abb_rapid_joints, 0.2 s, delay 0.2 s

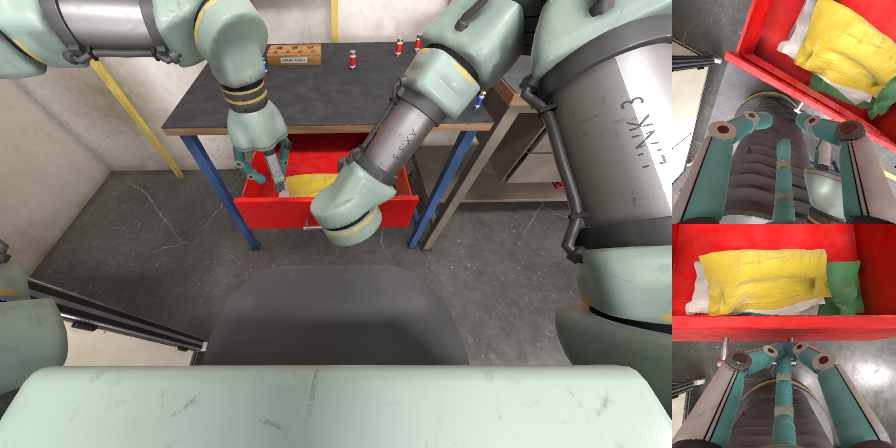R joints 120 -2 -129 133 -145 80 61, 426 -27 751, 58 0 -81, -40 -87 -29, 0, tips 0 -8 147, 6 3 148, -6 4 147. L joints 114 33 -102 112 -102 101 14, 438 113 860, 0 0 -100, 86 -50 0, 32, tips 0 24 146, 21 -12 147, -21 -12 147. Torso joints 161. Base. Head 0 55. Camera 97 -16 1187, 57 1 -82, 0 -100 -1
T_ROB_R: MoveAbsJ [120.0,-2.0,-129.3,133.3,-145.5,80.1,60.7], vmax, fine, tool0;
T_ROB_R: g_MoveTo 0.0;
T_ROB_R: Set_thumb [0.0,-7.9,147.1];
T_ROB_R: Set_index [6.0,3.3,147.8];
T_ROB_R: Set_middle [-6.5,3.5,147.5];
T_ROB_L: MoveAbsJ [114.0,32.9,-101.7,111.5,-101.8,100.6,14.5], vmax, fine, tool0;
T_ROB_L: g_MoveTo 32.0;
T_ROB_L: Set_thumb [0.0,24.1,146.5];
T_ROB_L: Set_index [20.7,-11.7,146.7];
T_ROB_L: Set_middle [-20.8,-12.4,146.7];
Set_torso [161.0];
Set_base [0.0,0.0,0.0];
Set_head [-0.1,55.1];

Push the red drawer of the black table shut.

T_ROB_R: MoveAbsJ [119.7,-2.2,-129.7,133.1,-146.3,80.3,60.9], vmax, fine, tool0;
T_ROB_R: Set_thumb [0.0,-3.7,144.5];
T_ROB_R: Set_index [0.0,-0.7,143.8];
T_ROB_R: Set_middle [0.2,0.0,144.0];
T_ROB_L: g_MoveTo 31.9;
T_ROB_L: Set_thumb [0.0,24.2,146.5];
T_ROB_L: Set_index [20.8,-11.9,146.7];
T_ROB_L: Set_middle [-21.2,-12.3,146.5];
